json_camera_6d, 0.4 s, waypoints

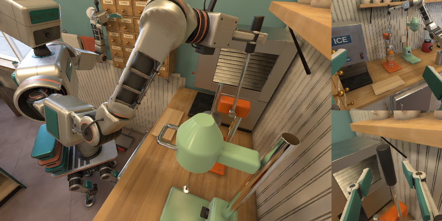R 223 -202 405, 86 -15 49, 49 51 -70, 64. L -355 -581 979, 69 53 -50, -71 63 -32, 144. Camera 752, 2 -77 -64
{"right": {"position": [0.223, -0.202, 0.405], "rotation": [0.149, -0.847, -0.511, 0.492, 0.512, -0.704], "gripper": 0.064}, "left": {"position": [-0.355, -0.581, 0.979], "rotation": [-0.143, -0.576, -0.805, -0.710, 0.626, -0.321], "gripper": 0.144}}

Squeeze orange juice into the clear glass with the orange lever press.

{"right": {"position": [0.249, -0.206, 0.419], "rotation": [0.144, -0.845, -0.515, 0.483, 0.514, -0.708], "gripper": 0.064}, "left": {"position": [-0.355, -0.581, 0.979], "rotation": [-0.143, -0.575, -0.805, -0.711, 0.626, -0.321], "gripper": 0.144}}
